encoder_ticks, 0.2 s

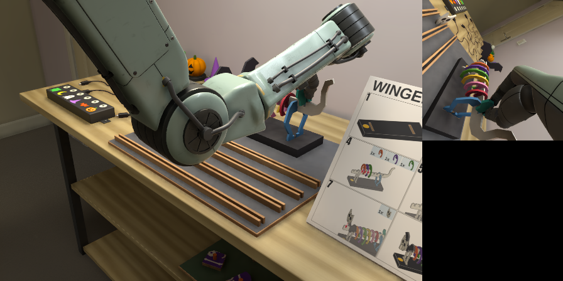R joints -14 22 86 48 -74 -90, 659 309 156, 45 28 -85, -13 96 25, 0, tips 18 46 148, 23 63 151, 8 54 76, -13 51 67. Torso joints 668. Base. Camera 108 -402 464, 36 82 -44, 91 -41 -1
1889,2299,3024,2592,1210,1028,0,18,46,148,23,63,151,8,54,76,-13,51,67,668,0,0,2048

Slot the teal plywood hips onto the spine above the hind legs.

1889,2293,3022,2595,1222,1016,0,28,80,133,29,29,133,8,53,77,-13,51,68,668,0,0,2048
